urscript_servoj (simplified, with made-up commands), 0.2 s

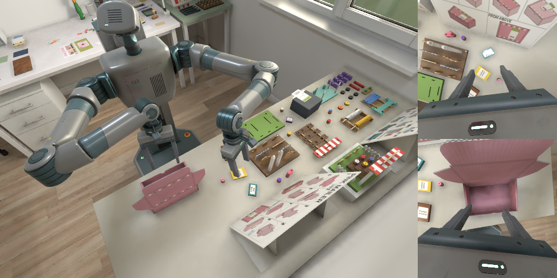R joints 100 31 -84 129 -90 100 -66, 495 -114 160, 25 -8 -97, -29 -96 0, 92. L joints 94 28 -83 94 -99 100 -90, 678 141 147, 20 11 -97, 42 -91 -1, 75. Torso joints 549. Base. Camera 1015 -170 941, -53 28 -80, 53 85 -6
right: servoj([1.7471, 0.5332, -1.4639, 2.2499, -1.5692, 1.7427, -1.1437])
right: rq_move(72)
left: servoj([1.6452, 0.4820, -1.4470, 1.6485, -1.7286, 1.7376, -1.5704])
left: rq_move(105)
set_torso([0.549])
set_base([0.000, 0.000, 0.0000])

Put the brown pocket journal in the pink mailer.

right: servoj([1.7622, 0.3431, -1.5005, 2.1546, -1.5714, 1.7228, -1.0294])
right: rq_move(78)
left: servoj([1.6232, 0.3959, -1.4830, 1.4744, -1.7904, 1.7523, -1.3407])
set_base([0.000, 0.000, -0.0004])
